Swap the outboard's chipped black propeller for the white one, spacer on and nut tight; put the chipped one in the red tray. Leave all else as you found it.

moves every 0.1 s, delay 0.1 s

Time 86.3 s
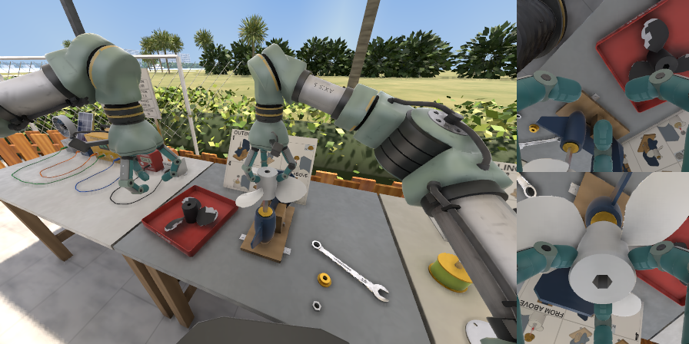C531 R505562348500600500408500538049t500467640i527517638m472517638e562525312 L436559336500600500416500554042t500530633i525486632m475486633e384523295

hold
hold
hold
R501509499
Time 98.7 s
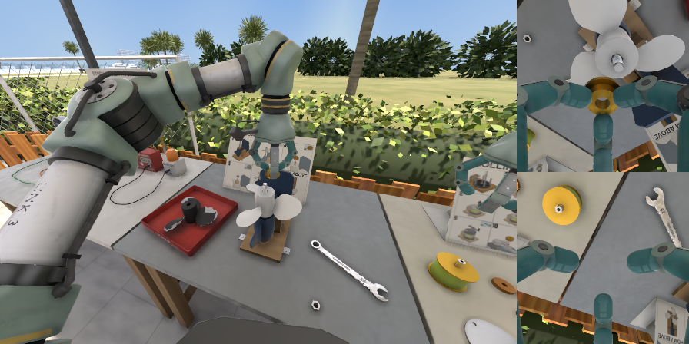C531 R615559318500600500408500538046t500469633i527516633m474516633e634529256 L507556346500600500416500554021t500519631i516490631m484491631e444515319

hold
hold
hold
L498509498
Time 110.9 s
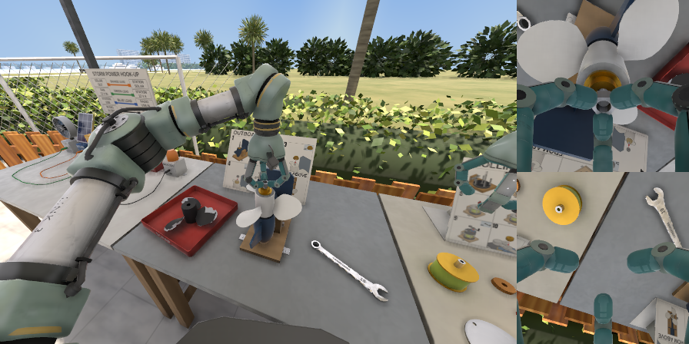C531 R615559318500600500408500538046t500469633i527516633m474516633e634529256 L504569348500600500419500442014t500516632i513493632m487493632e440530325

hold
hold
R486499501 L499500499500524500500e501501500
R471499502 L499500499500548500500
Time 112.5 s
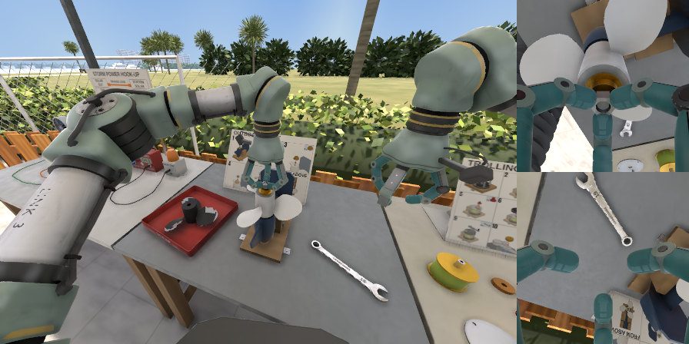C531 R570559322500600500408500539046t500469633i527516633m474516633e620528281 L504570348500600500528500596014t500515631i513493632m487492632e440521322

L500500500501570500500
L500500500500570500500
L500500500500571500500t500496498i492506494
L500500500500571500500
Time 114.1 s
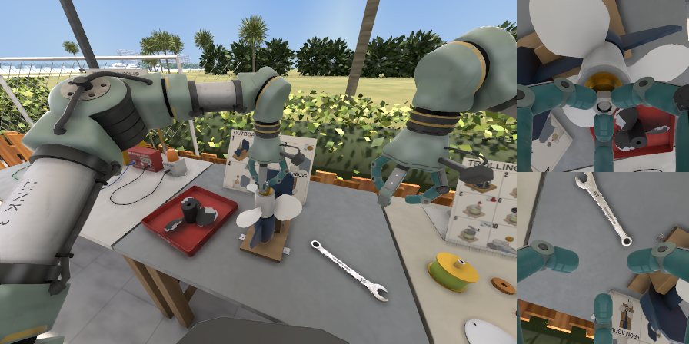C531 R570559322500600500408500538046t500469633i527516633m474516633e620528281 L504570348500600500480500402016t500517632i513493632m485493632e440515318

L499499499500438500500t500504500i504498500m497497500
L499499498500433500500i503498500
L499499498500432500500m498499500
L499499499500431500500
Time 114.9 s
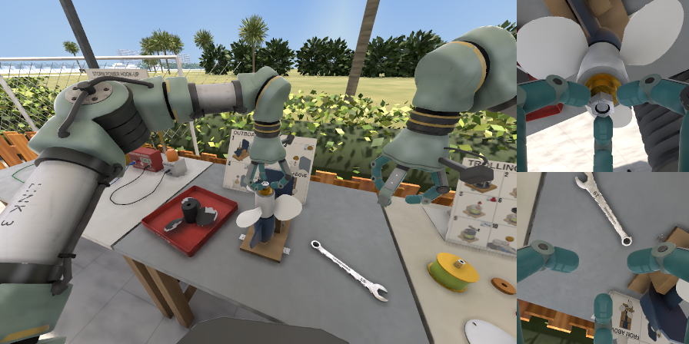C531 R570559322500600500408500538046t500469633i527516633m474516633e620528281 L504570348500600500598500479026t500522632i518490632m482490632e440516319

L499499499500432500500
L499499499500432500500
L499498498500431500500
L499499498500431500500
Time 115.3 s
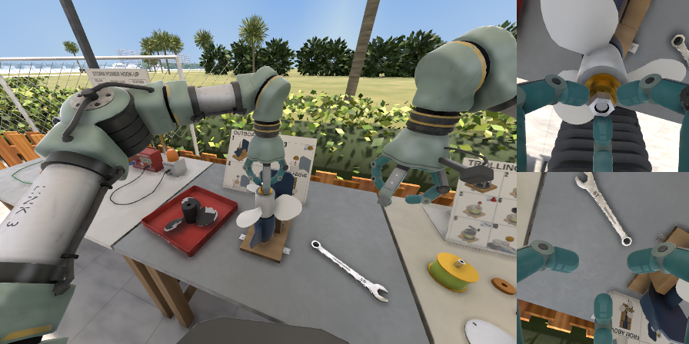C531 R570559322500600500408500538046t500469633i527516633m474516633e620528281 L504570348500600500581500558027t500522632i518489633m481489632e440518320

L499499499500431500500
L499499499500432500500
L499499499500432500500
L499499499500432500500e502511505
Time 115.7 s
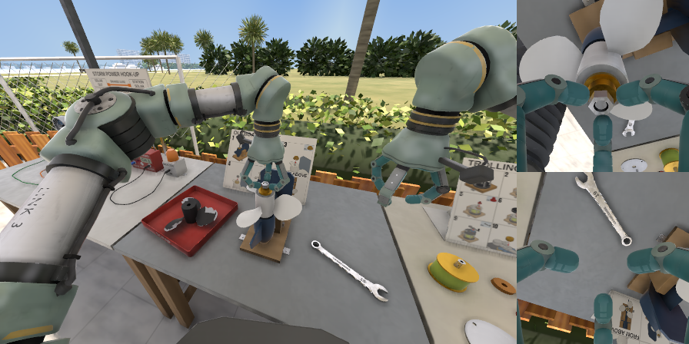C531 R570559322500600500408500538046t500469633i527516633m474516633e620528281 L504570348500600500511500599027t500522632i519489633m481489632e439520321

L498499499500432500500
L498499499500435500500t500496501i496502500m503502501
L499499499500455500500t500495501i496503500m504502501
L499499498500477500500t500495500i496503500m504502500
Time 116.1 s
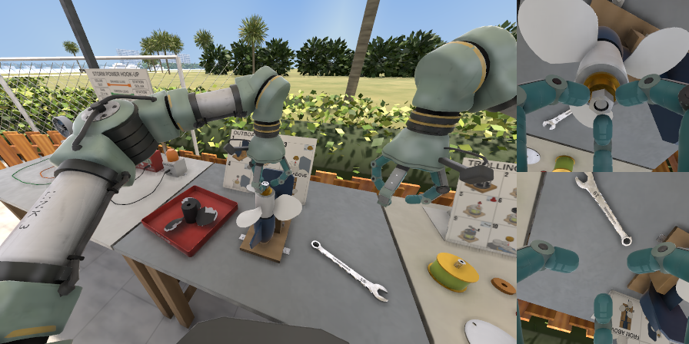C531 R570559322500600500408500538046t500469633i527516633m474516633e620528281 L504570348500600500435500576024t500520633i517490633m482490633e439524322

Lt500496500i496503500m505503500
Lt500496500i499500500m505503500
Lt500500499i497501498m502501499
Lt500498497i495503496m503502496
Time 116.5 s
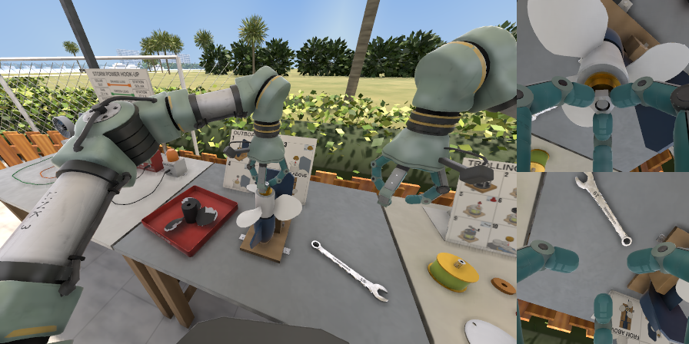C531 R570559322500600500408500538046t500469633i527516633m474516633e620528281 L504570348500600500427500568016t500516634i515492633m487492633e439524323

Lt500497496i493504495m505503495
L499499499m504503496
Lt500496498m505503497
hold
Li494504497
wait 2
L499499499500523500500
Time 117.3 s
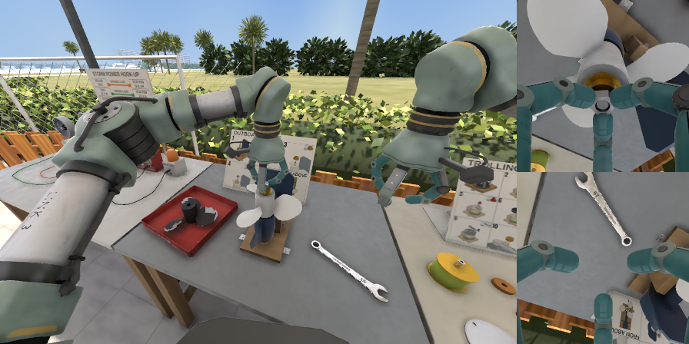C531 R570559322500600500408500538046t500469633i527516633m474516633e620528281 L504570348500600500427500569015t500516632i514492632m487493632e439524323

L499499499500547500500
L499499499500564500500
L499499499500568500500t500496498i493505496
L499498499500568500500t500495498i492505495m506503497
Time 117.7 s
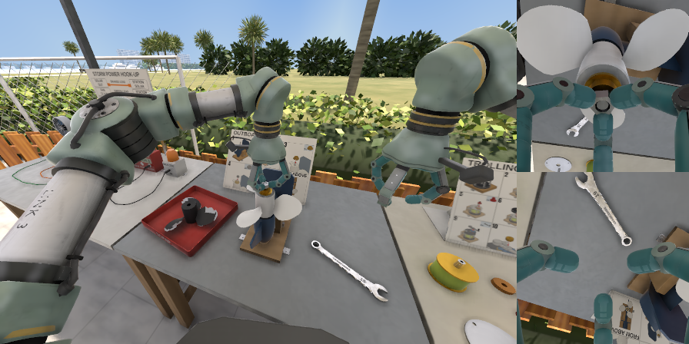C531 R570559322500600500408500538046t500469633i527516633m474516633e620528281 L504570348500600500473500596015t500516632i514492632m487493632e440522322

L499499500500568500500t500494497i491506494m507503496
L499499500500568499500m507504496
L499499500500569499500
L499499499500569499500
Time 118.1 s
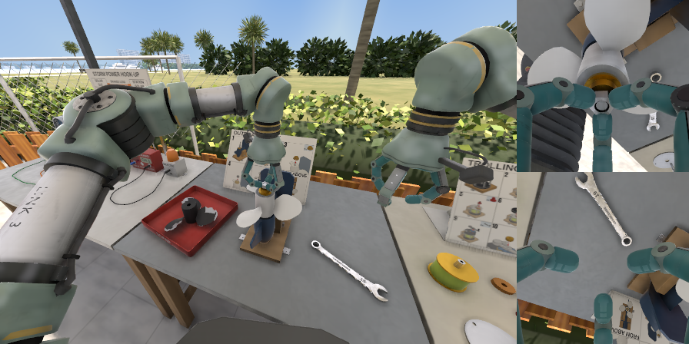C531 R570559322500600500408500538046t500469633i527516633m474516633e620528281 L504570348500600500553500585014t500515632i514492632m487492632e440519321

L499499500500568500500m508505495e502499499
L499499500500568500500
L499499500500568500500
L499499500501569499500
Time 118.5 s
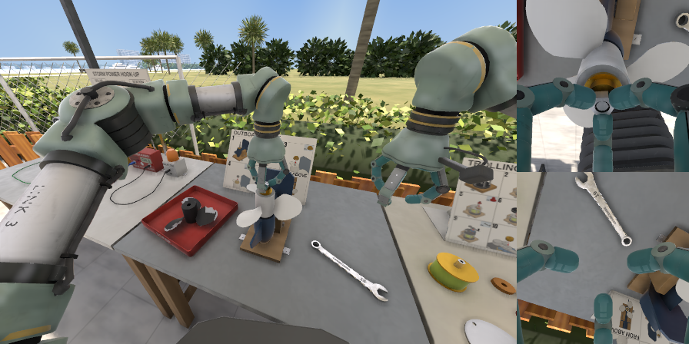C531 R570559322500600500408500538046t500469633i527516633m474516633e620528281 L504570348500600500599500517014t500515632i513492632m487492632e440518320

L499499500501569499500
L499499500500569499500
L500499500500568500500
L500499500500568500500
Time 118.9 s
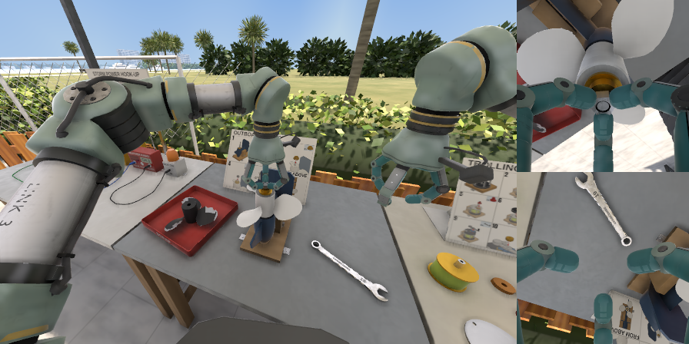C531 R570559322500600500408500538046t500469633i527516633m474516633e620528281 L504570348500600500578500438014t500515632i513492632m487493632e440516319

L500499499500568500500
L500499499500569500500
L500499499500565500500t500496497i494505495m507502496
L500498499500545500500t500498499i498502499m502501499
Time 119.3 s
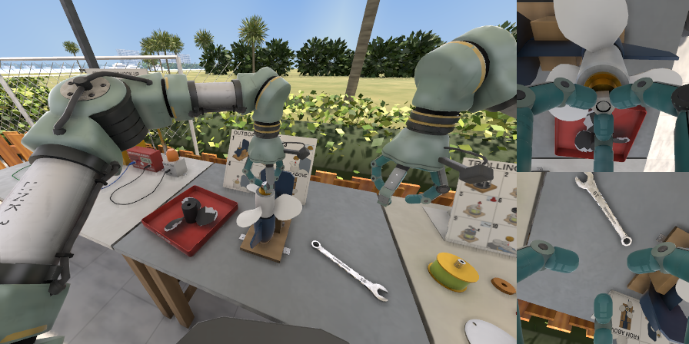C531 R570559322500600500408500538046t500469633i527516633m474516633e620528281 L504570348500600500507500400014t500516632i513493632m487493632e440515318

L500498499500523500500t500501500i500499500m499500500
Lt500502500i502499500m498499500
Lt500503500i503498500m497498500
Lt500504500i504498500m497497500
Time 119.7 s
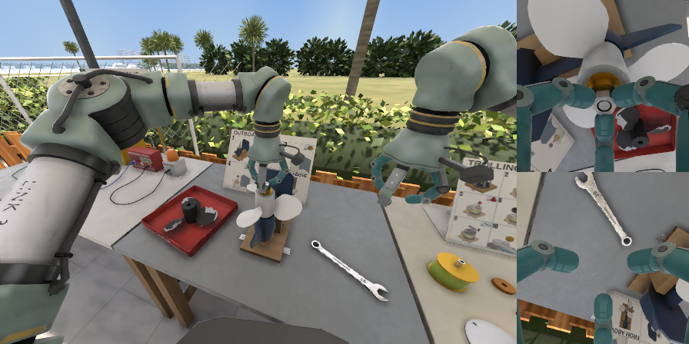C531 R570559322500600500408500538046t500469633i527516633m474516633e620528281 L504570348500600500477500403018t500518633i514492632m485493633e440514318

Lt500504500i504498500m496497500
Li503498500
Lt500501500m499498500
Lm500499500
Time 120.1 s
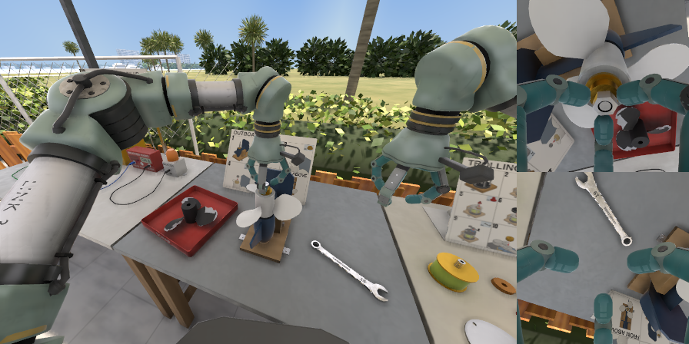C531 R570559322500600500408500539046t500469633i527516633m474516633e620528281 L504570348500600500477500403027t500522633i518489633m481490633e440514318

L498499499500496500500
L498499499500476500500
L499499499500453500500
L499499499500436500500
L499499499500430500500e500508504
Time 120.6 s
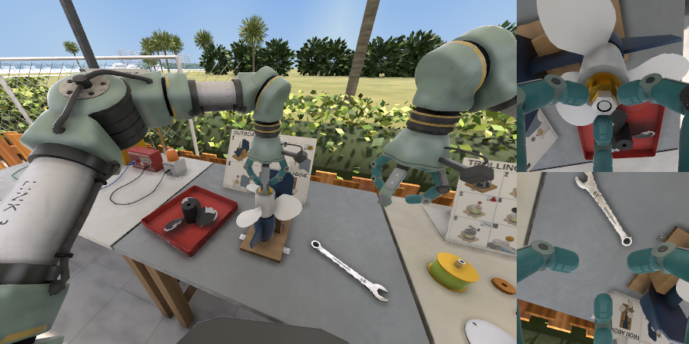C531 R570559322500600500408500538046t500469633i527516633m474516633e620528281 L504570348500600500501500400028t500522633i519489633m481489633e440514318

L499499499501429500500
L499499499501428500500
L499499498500428500500
L499499498500429500500
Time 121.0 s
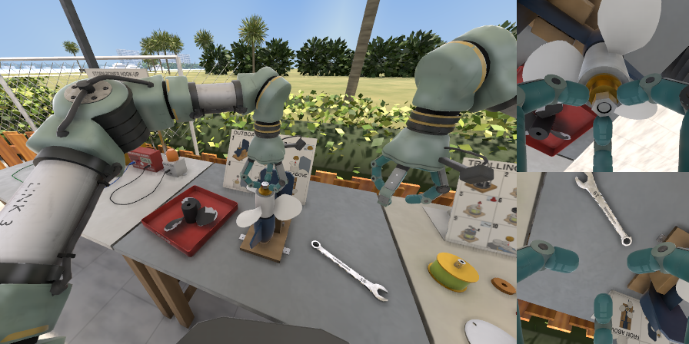C531 R570559322500600500408500538046t500469633i527516633m474516633e620528281 L504570348500600500577500436028t500522633i519489633m481489633e440516319

L498499499500429500500
L498499499500429500500
L499499499500428500500
L499499498500429500500e501509504
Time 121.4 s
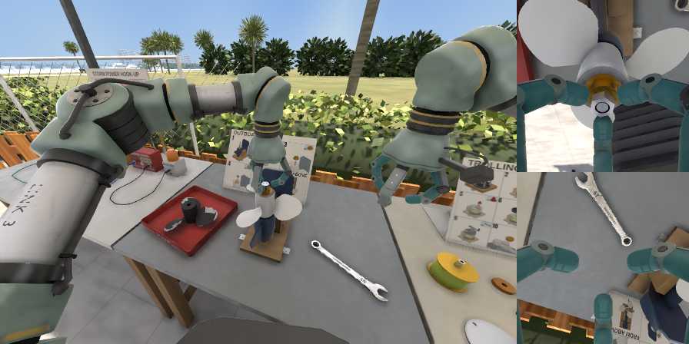C531 R570559322500600500408500538046t500469633i527516633m474516633e620528281 L504570348500600500598500518028t500522633i519489633m481489633e440517320

L499499499500429500500
L499499499500429500500
L499499499500429500500
L499499499500429501500
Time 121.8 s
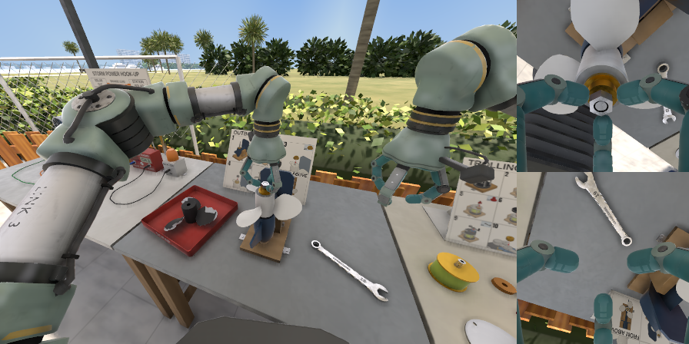C531 R570559322500600500408500538046t500469633i527516633m474516633e620528281 L504570348500600500550500587028t500522633i519489633m481489633e439519321

L498499498500429501500
L499499499500428500500e502511505
L499499499500428500500
L499499499500429500500
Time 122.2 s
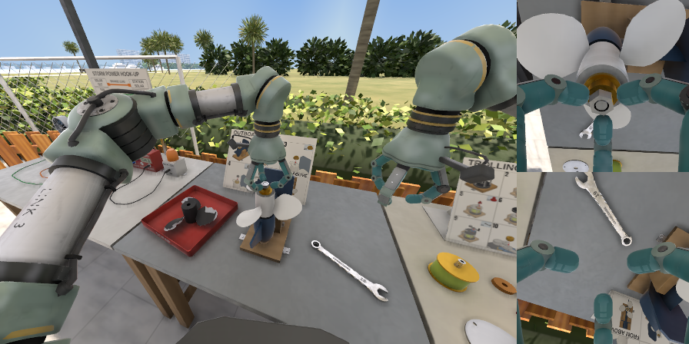C531 R570559322500600500408500538046t500469633i527516633m474516633e620527281 L504570348500600500466500594028t500522633i519489633m481489633e440522322

L498498499500429500500
L499499498500429500500
L499499499500429500500
L499499499500433500500t500495500i497502500m504502500e504513505
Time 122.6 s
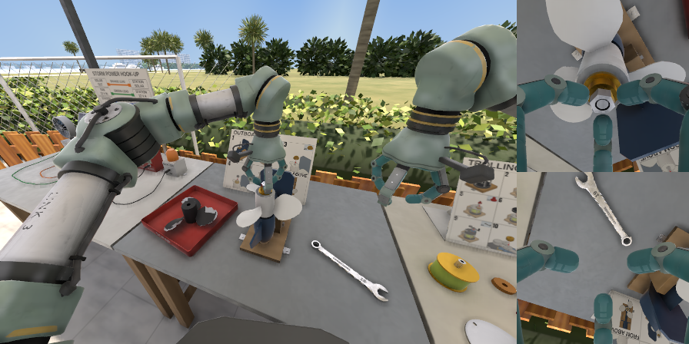C531 R570559322500600500408500538046t500469633i527516633m474516633e620528281 L504570348500600500406500534028t500522633i519489633m481489633e439525323

L499499499500453500500i496503500
L499499499500476500500t500495500i496503500m504502500
Lt500498500i496503500m504503500
L499499498t500500499i498501500m502501500
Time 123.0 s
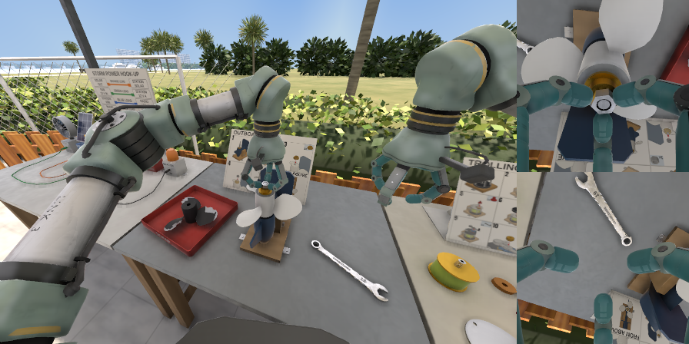C531 R570559322500600500408500538046t500469633i527516633m474516633e620527281 L504569348500600500404500472020t500518633i515491633m485491633e440528324

Lt500498498i497501498m503502498
Lt500496497i495503496m505503496
Li495503496
Lt500495498i495503497m505503497
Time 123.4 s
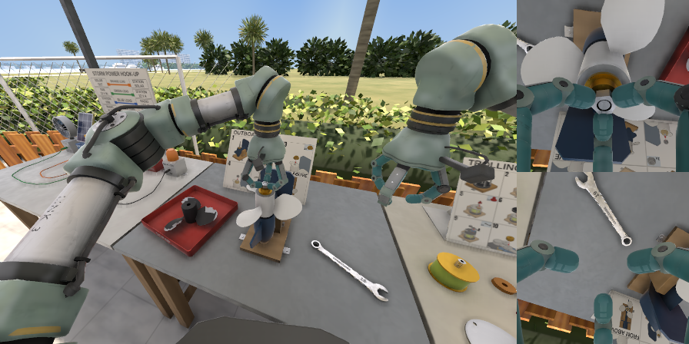C531 R570559322500600500408500538046t500469633i527516633m474516633e620527281 L504570348500600500404500471016t500517632i513492632m487493632e440528324

hold
Li495503497
hold
Li495504497
hold
L499499499500504500500
L499499499500524500500
L499499499500547500500
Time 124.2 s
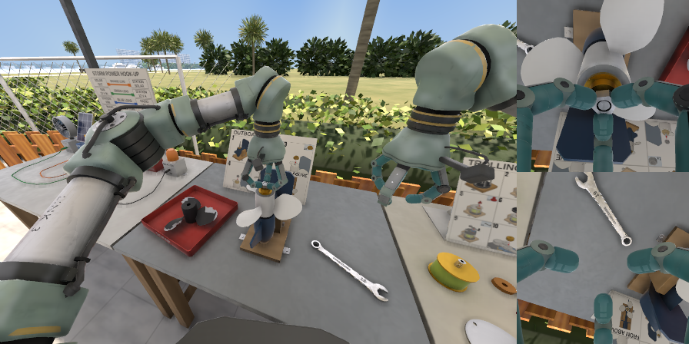C531 R570559322500600500408500538046t500469633i527516633m474516633e620527281 L504570348500600500403500474015t500517632i513492632m487493632e440528324

L499499499500564500500
L499499499500570500500
L499499499500571499500t500495497i494505496m506503496
L499498500500572499500t500494497i493505495m507504496
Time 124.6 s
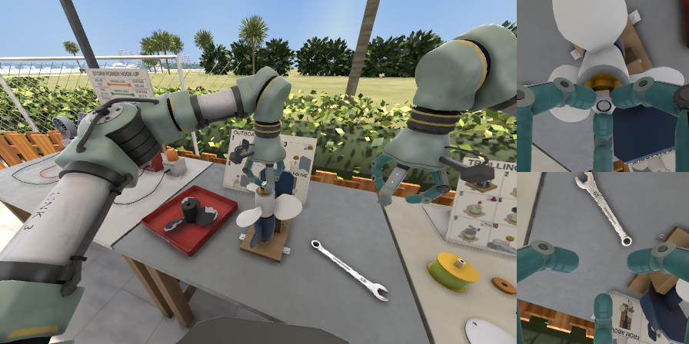C531 R570559322500600500408500538046t500469633i527516633m474516633e620527281 L504570348500600500412500547015t500517632i513492632m487493632e440525323

L498499500500571499500t500494496m507504495
L499499500501571500500i492505494
L499499500501571500500m506505495
L499498500500572500500t500495497i492506494e502497499
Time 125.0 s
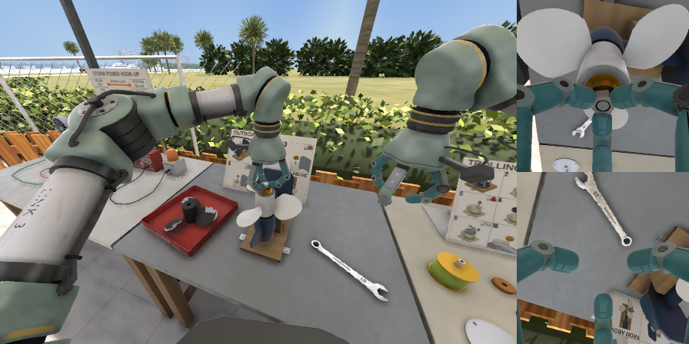C531 R570559322500600500408500538046t500469633i527516633m474516633e620527281 L504570348500600500479500598014t500516632i513492632m488492632e440521322

L499498500500572500500
L499498500500571499500
L499498500500571499500
L499498500500571499500
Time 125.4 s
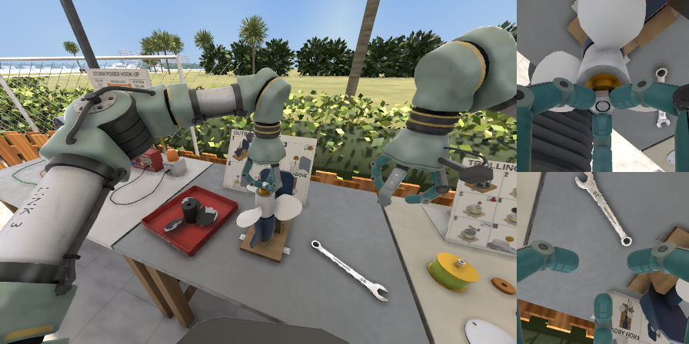C531 R570559322500600500408500538046t500469633i527516633m474516633e620528281 L504570348500600500562500579014t500516632i513492632m488492632e440520321

L500498500501571500500
L500498500501571499500
L500498500500572500500
L500498500500572500500
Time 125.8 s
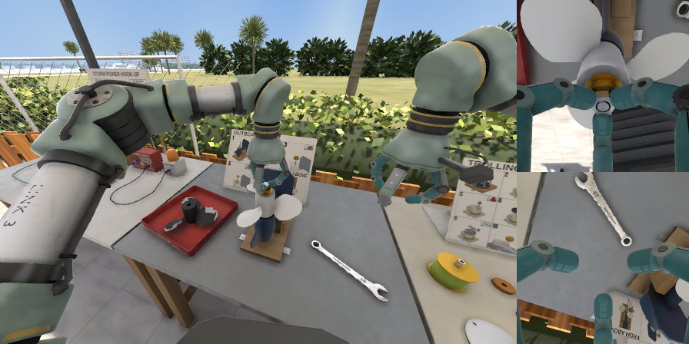C531 R570559322500600500408500538046t500469633i527516633m474516633e620528281 L504570348500600500600500504014t500516632i513492632m487492632e440517320

L500498500500572500500
L500498499500571499500
L500498499500571499500
L500498499500571500500
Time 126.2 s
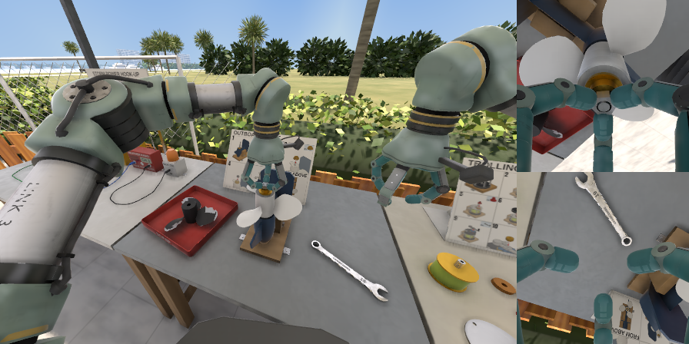C531 R570559322500600500408500538046t500469633i527516633m474516633e620528281 L504570348500600500567500426014t500516632i512492632m487493632e440516319

L500498499500572500500
L500498499500568500500t500496498i495504496m506504496
L500498499500547499500t500499499i498501499m502501499
L500498498500524500500t500501500i501500500m499500500
